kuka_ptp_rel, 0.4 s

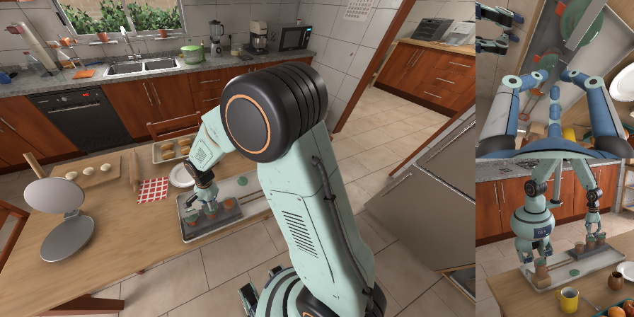R joints -19 24 115 -4 33 25, 398 148 139, 0 1 -100, 100 -4 0, 23, tips 0 -21 147, 15 9 146, -17 10 146. Torso joints 273. Base. Camera 46 177 763, 63 -29 -72, -42 -91 0

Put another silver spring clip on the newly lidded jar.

PTP_REL {A1 -0.10, A2 1.49, A3 0.23, A4 -0.70, A5 -1.85, A6 1.03}
GRIP(20.9)
